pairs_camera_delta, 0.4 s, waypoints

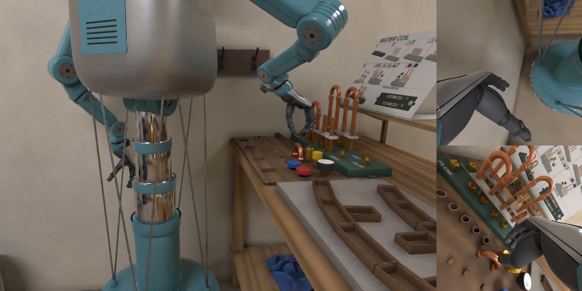R 276 -53 1040, 1 100 8, 99 -2 11, 27, tips 15 26 125, 21 68 126, 4 67 126. L -397 148 1243, -28 94 -22, -44 -32 -84, 96, tips 15 12 123, 21 -106 124, 4 -106 125. Base. Camera 1078, 0 -97 -25

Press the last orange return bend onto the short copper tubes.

R: position x=-7 y=+26 z=-5 rotation rx=-0.1 ry=+0.0 rz=+0.1 grip=-1 thumb thumb_x=+0 thumb_y=+0 thumb_z=+0 index index_x=+0 index_y=+0 index_z=+0 middle middle_x=+0 middle_y=+0 middle_z=+0 | L: position x=+0 y=+0 z=+0 rotation rx=+0.1 ry=+0.0 rz=-0.1 | base forward=+0 left=+0 turn_left=+0.0
